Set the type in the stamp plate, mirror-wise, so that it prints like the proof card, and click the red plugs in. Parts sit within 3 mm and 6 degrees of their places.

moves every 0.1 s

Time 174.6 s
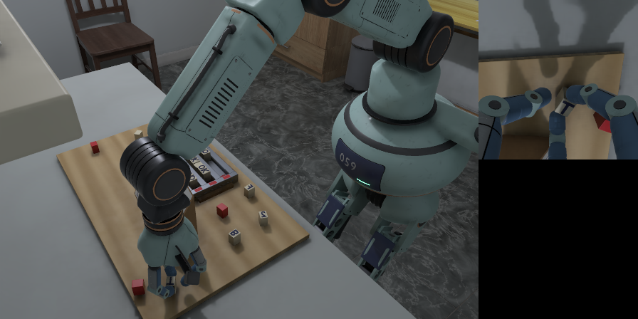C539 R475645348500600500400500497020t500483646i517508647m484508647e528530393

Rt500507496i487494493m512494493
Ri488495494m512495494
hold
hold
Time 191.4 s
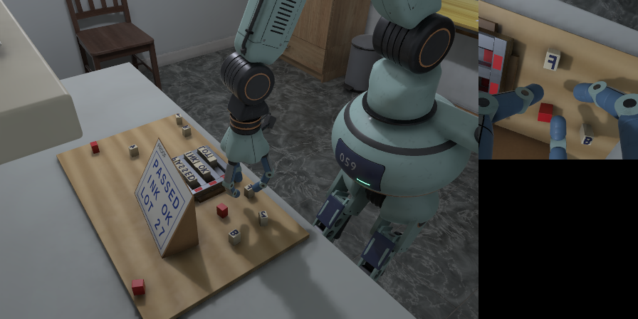C539 R506636400499600501548502412036t500474646i523513647m478513647e544498418

R509502484500454499500
R509502484500454499500
R509502484500456499500
R509502485500457500500
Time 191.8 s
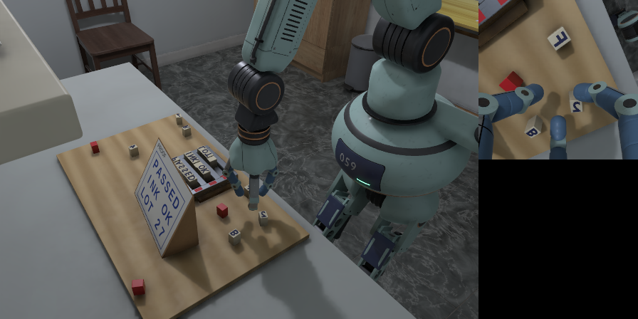C539 R510637393499600501593501463036t500474646i523513647m478513647e545498415

R509502486500461500500
R507502489500467499500
R505503491499474499500
R504504493499481500500
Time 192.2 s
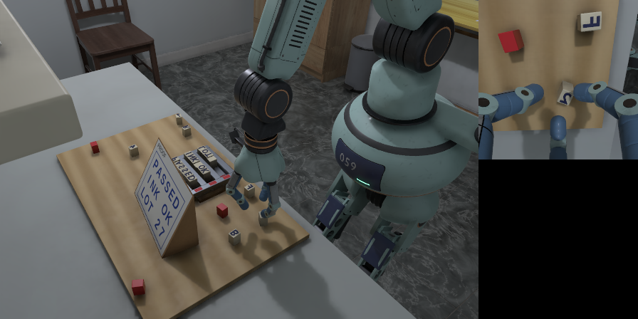C539 R513638388500600500600500508036t500474646i523513647m478513647e546499412

R503504496500488500500
R502504498500493500500
hold
hold
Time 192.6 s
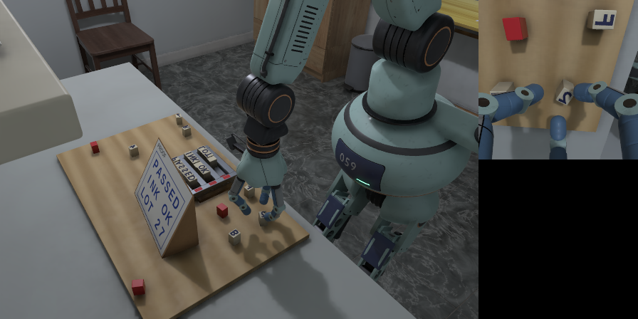C539 R514640387500600500598500518036t500474646i523513647m478513647e545500411

hold
R499505500500499500500
R499510501500498500500
R499512501500498500500
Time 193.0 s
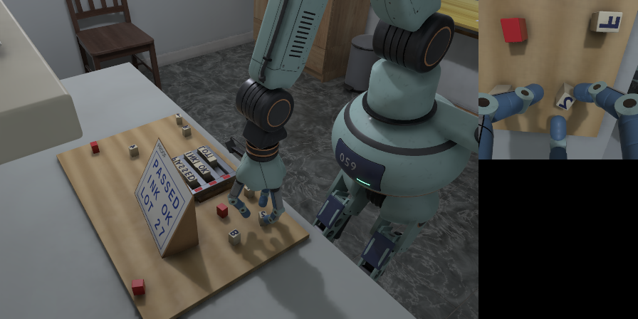C539 R513642388500600500598500520036t500474646i523513647m478513647e544501410

R500510500
R500506500
hold
hold
hold
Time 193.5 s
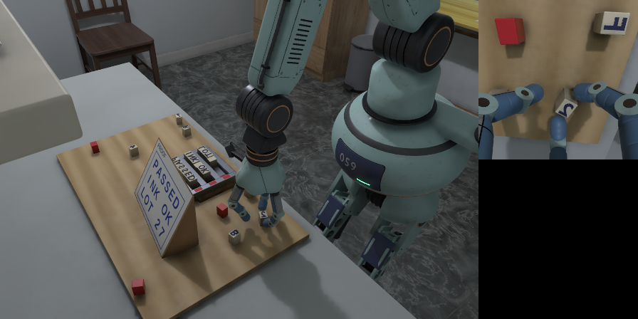C539 R513645388500600500598500520036t500474646i523513647m478513647e542503409

Rt500511501i489493500m510494500
hold
Rt500512500i489493499m511494500
Rt500501498i496498497m504498498
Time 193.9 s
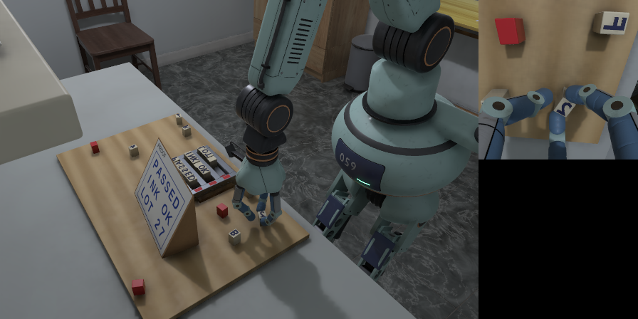C539 R513645388500600500598500520018t500485647i516508648m484508648e542503409

Rt500502497i492497495m507497495
Rt500504496i487495492m512495492
Rt500506497i486494493m513495493
hold
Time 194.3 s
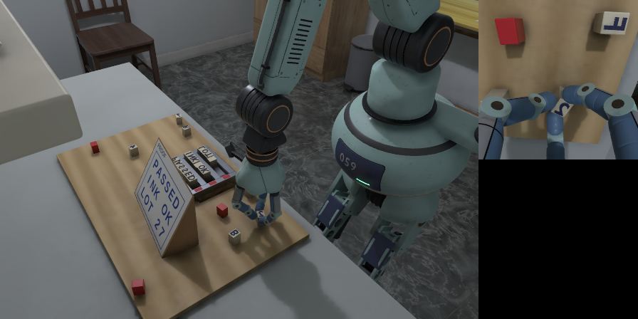C539 R513645388500600500598500520013t500489643i515505646m484505645e542503409

Ri487497494
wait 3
R500499499
R500497499500500499500
R500493501500503499500
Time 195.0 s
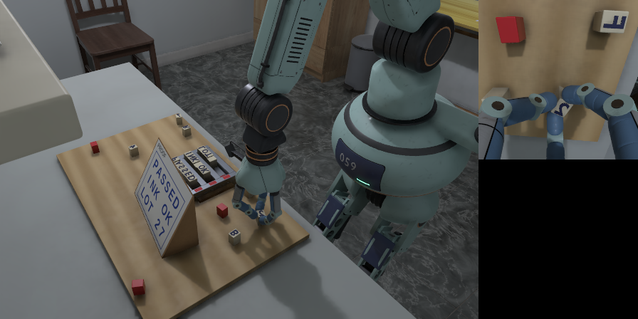C539 R513644387501600500598499520012t500490643i515504645m484505645e542503409

R498489503500510500500
R497488506501519500500
R495490509501528500500
R493493511500536501500
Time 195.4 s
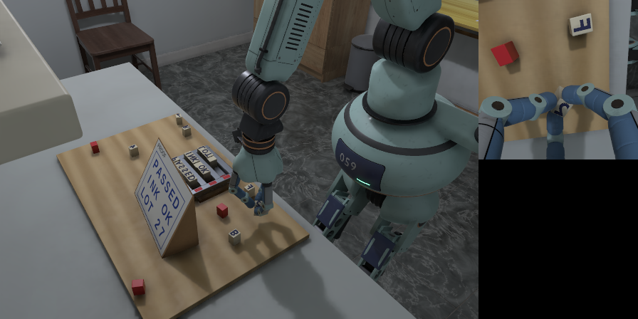C539 R511639390500600500599500486012t500490643i515504645m484505645e545500412

R492494513500542501500
R492495514500545500500i487498494
R491496515500546500500
R491496514501546501500
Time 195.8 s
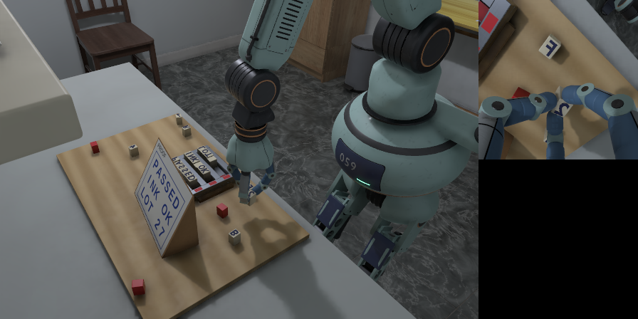C539 R508637397500600501568501426012t500490643i515504645m484505645e544498416

R491497514501547501500
R492497514500546501500
R491497515500547501500
R491497515500547501500
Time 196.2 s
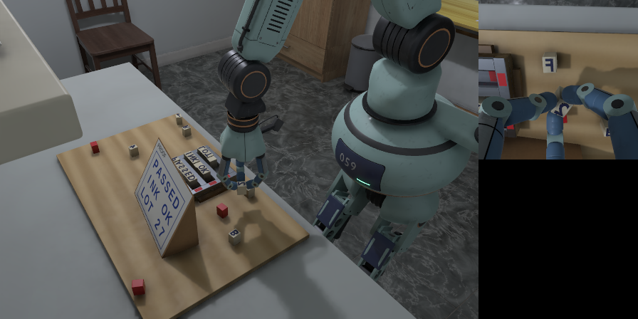C539 R504636402499600502512502401012t500490643i515504645m484505645e544498419

R492498514500546502500
R492498514500547502500
R492498515499546501500
R491498515499546501500
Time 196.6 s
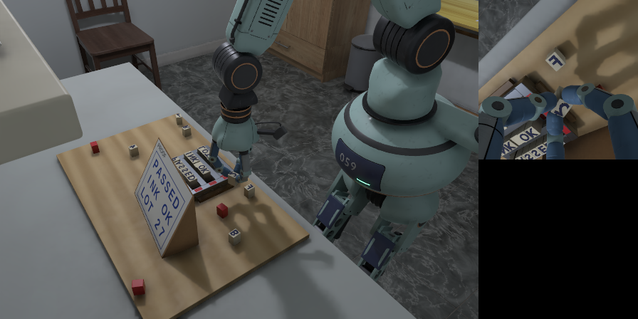C539 R501635409498600502445501417012t500490643i515504645m484505645e543497422

R491498514500547502500
R491498514500547502500
R492499514499546502500
R492499515499546502500
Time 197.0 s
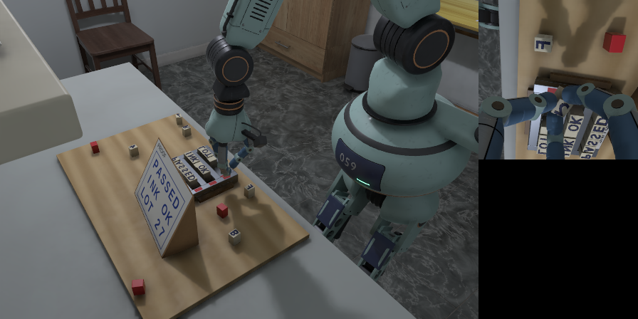C539 R496634416497600503402498482012t500490643i515504645m484505645e542497425

R491499514500546502500i487499494
R491499514500546502500
R492500514499545502500
R493501513499541502500
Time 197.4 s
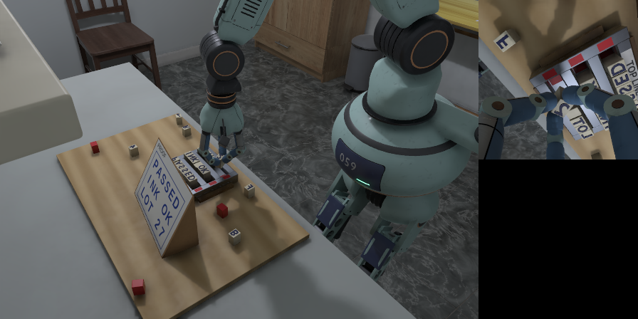C539 R493634422497600504412495548012t500490643i515505645m484505645e540498428

R494502511499535502500
R494503509500529502500
R496506507500523502500
R497508504500516501500m513498494
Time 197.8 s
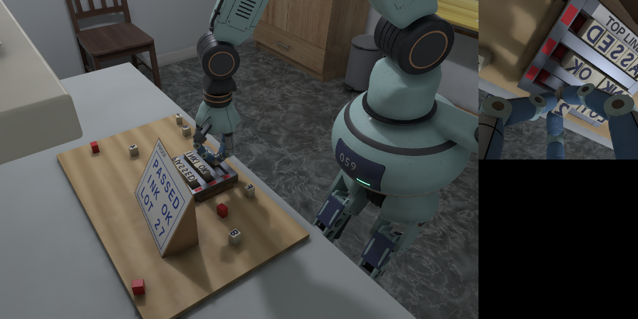C539 R490636425496600505439494579012t500490643i515505645m484505645e538499429

R499508502500508500500
R500506501
hold
R500500500500500500500
hold
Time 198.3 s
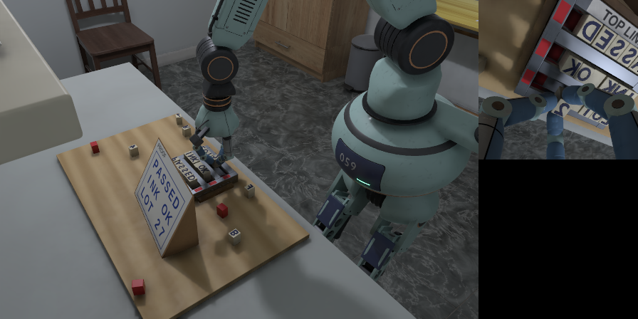C539 R490638426497600505442494582012t500490643i515505645m484505645e536501429

R500500500
R500501500
R499503501499500500500
R499505502
R499505502499501500500
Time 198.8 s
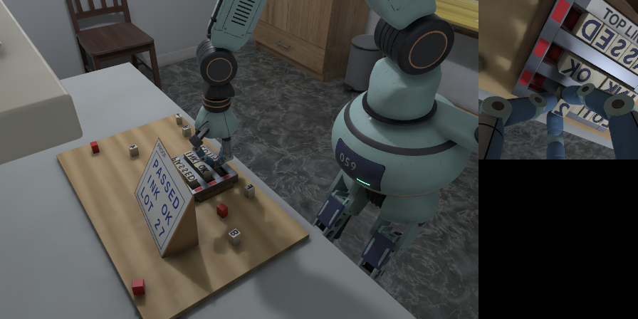C539 R490639426497600504443495582012t500490643i515505645m484505645e535501429

R499504501
R499504501
R499504501m514498494
R499503501
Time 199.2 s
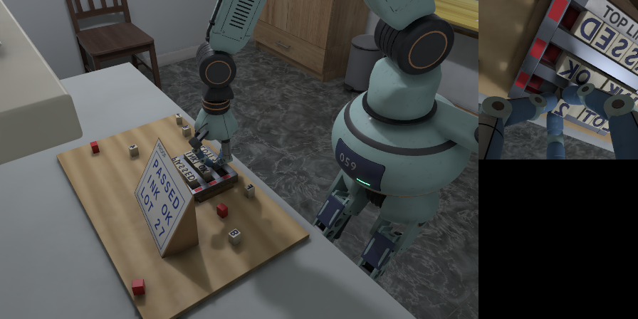C539 R489641427497600504443495582012t500490643i515505645m484505645e533503429

R499502501
R499502501
R499502500
hold
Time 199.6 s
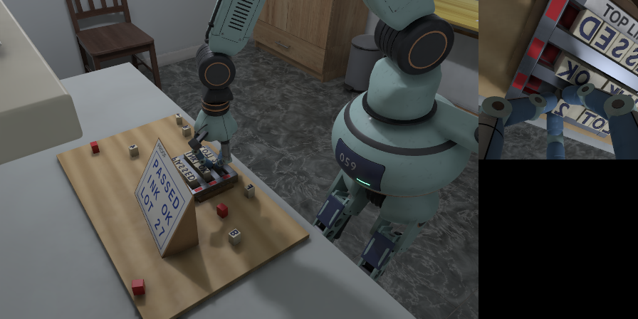C539 R489642427497600504443495582012t500490643i515505645m484505645e532503429

R500500500
hold
hold
Ri493499498m507499498
Rt500499500i499500500m501500500
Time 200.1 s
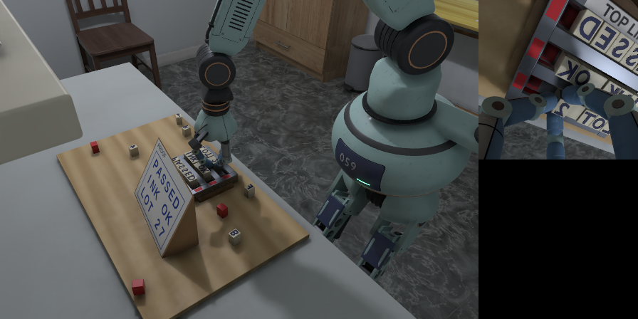C539 R489642427497600504443495582012t500490643i515505645m484505645e532503429

Rt500498500i502501500m498501500
Rt500496500i503502499m497502499
Rt500491501i507505500m494505500
Rt500489503i508508501m494507501
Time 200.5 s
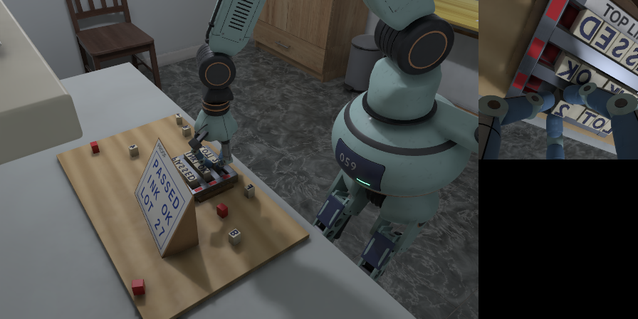C539 R489642427497600504443495582019t500485643i517506644m481507645e532503429

Rt500490503i508509502m497506501
Ri508508502
R499498500t500497501i508506502
R499494499t500498501i508504503
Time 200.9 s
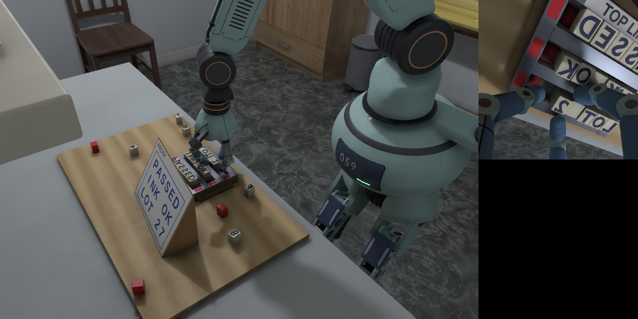C539 R489641427497600504443495582034t500476646i521515645m478513646e533503429

R498489502500502500500i507503502
R495484508500507500500i506501502
R490486518499516500500i499498500
R484492529498527500500i496496500
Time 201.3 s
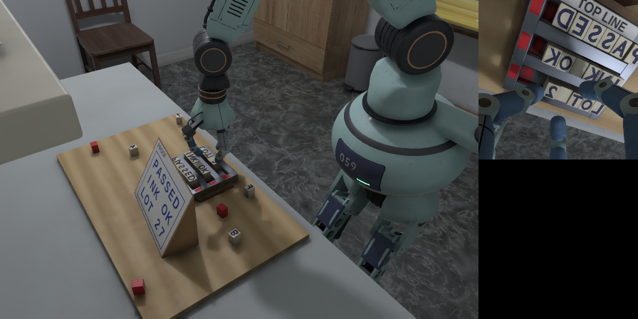C539 R487636431497600503454496588039t500475647i527516647m478513646e535500432

R479497539498537500500i495497499
R474500547498544500500
R471501550499548501500
R472502551499548501500i499499500
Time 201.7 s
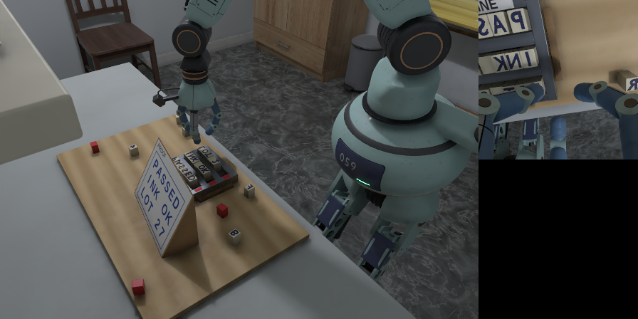C539 R476635450499600502516499599036t500475647i523514647m478513646e530504442

R473503550499548500500
R473504548499546500500
R475504544499542500500
R479504538500537500500
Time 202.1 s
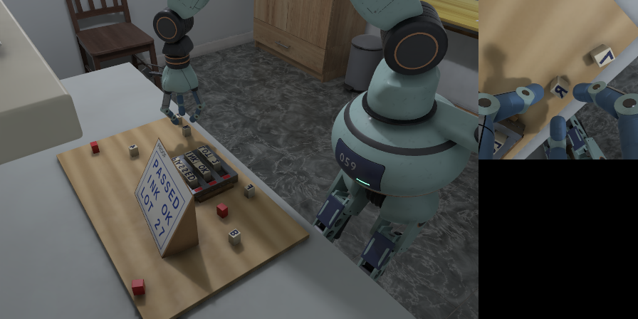C539 R464636471500600500576500565035t500475647i522513647m478513646e522512454

R482504532500531500500
R486505525500524500500
R490505518500517500500
R495505509501509501500
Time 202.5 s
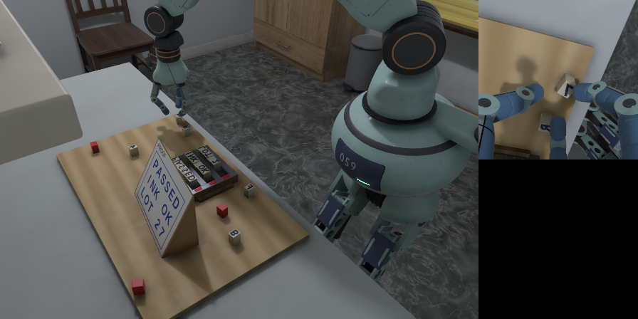C539 R457638483501600499595500532035t500475647i522513647m478513646e518519460

R498504504501504501500
hold
R499501500500500500500
hold
